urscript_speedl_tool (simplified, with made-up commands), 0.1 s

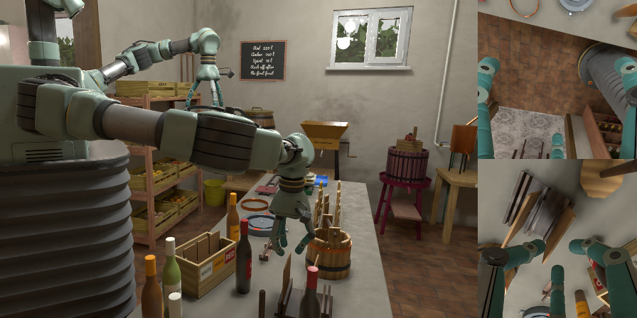R 128 380 723, 0 100 0, -95 0 31, 34, tips 0 -25 146, 22 13 147, -22 13 147. L -120 62 1280, 0 100 0, 41 0 -91, 142, tips 0 82 147, 71 -41 147, -71 -41 147. Base. Camera 536, 0 22 98, 100 -2 0

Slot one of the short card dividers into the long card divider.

right: speedl(in_tool([0.000, 0.000, 0.000, 0.00, 0.00, 0.00]), a=5)
right: rq_move(194)
right: set_thumb([0.000, 0.000, 0.000])
right: set_index([0.000, 0.000, 0.000])
right: set_middle([0.000, 0.000, 0.000])
left: speedl(in_tool([0.000, 0.000, 0.000, 0.00, 0.00, 0.00]), a=5)
left: rq_move(0)
left: set_thumb([0.000, 0.000, 0.000])
left: set_index([0.000, 0.000, 0.000])
left: set_middle([0.000, 0.000, 0.000])
set_base([0.000, 0.000, 0.00])
